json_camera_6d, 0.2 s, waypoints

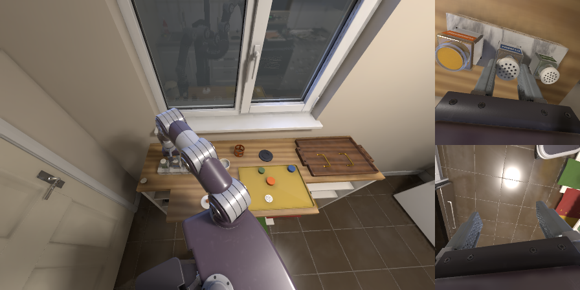R 472 745 273, 0 62 78, -40 -72 57, 94. L -273 92 935, 0 62 79, -99 8 -6, 38. Base. Head 67 52. Camera 1759, 0 -62 -78
{"right": {"position": [0.472, 0.745, 0.273], "rotation": [-0.917, 0.311, -0.248, -0.398, -0.720, 0.569], "gripper": 0.094}, "left": {"position": [-0.273, 0.092, 0.935], "rotation": [0.106, 0.781, -0.615, -0.994, 0.084, -0.065], "gripper": 0.038}, "base": [0.000, 0.000, 0.000], "head": [1.162, 0.901]}

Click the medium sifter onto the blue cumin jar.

{"right": {"position": [0.472, 0.746, 0.273], "rotation": [-0.917, 0.311, -0.248, -0.398, -0.721, 0.567], "gripper": 0.094}, "left": {"position": [-0.273, 0.090, 0.931], "rotation": [0.106, 0.781, -0.615, -0.994, 0.083, -0.066], "gripper": 0.028}, "base": [0.000, 0.000, 0.000], "head": [1.159, 0.901]}
